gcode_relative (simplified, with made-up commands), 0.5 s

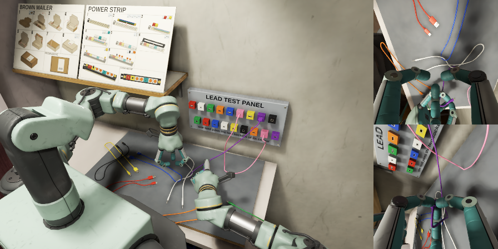R 526 17 111, 79 54 -28, -28 -9 -96, 4, tips 0 -11 133, 7 5 133, -7 7 132. L 464 122 141, 0 -1 -100, 81 59 0, 23, tips 0 19 133, 18 -10 133, -16 -10 133. Base. Camera -73 -357 799, 66 50 -56, 57 -82 -6

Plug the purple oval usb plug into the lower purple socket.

T1 G91 G1 X54.3 Y-89.6 Z25.8 A-9.0 B-12.9 C-5.4 S0.0
T2 G91 G1 X0.0 Y0.0 Z0.0 A0.0 B0.0 C0.0 S22.7
